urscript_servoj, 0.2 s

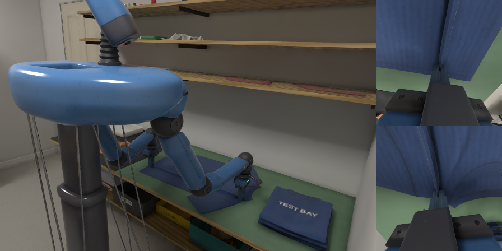R joints 16 24 79 0 -103 -107, 557 -357 16, 0 0 -100, 100 1 0, 3. L joints 7 20 84 0 -105 -97, 555 270 17, 0 0 -100, -100 0 0, 4. Torso joints 658. Base. Camera -564 -705 758, 81 51 -30, 54 -84 4
servoj([0.2873, 0.4121, 1.3856, 0.0001, -1.7943, -1.8638]) # right
rq_move(246) # right
servoj([0.1143, 0.3556, 1.4737, -0.0014, -1.8257, -1.6879]) # left
rq_move(245) # left
set_torso([0.658])
set_base([0.000, 0.000, 0.0000])

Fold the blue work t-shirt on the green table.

servoj([0.2943, 0.4032, 1.4479, 0.0126, -1.8232, -1.8675]) # right
rq_move(255) # right
servoj([0.1184, 0.3446, 1.5354, 0.0063, -1.8486, -1.6898]) # left
rq_move(255) # left
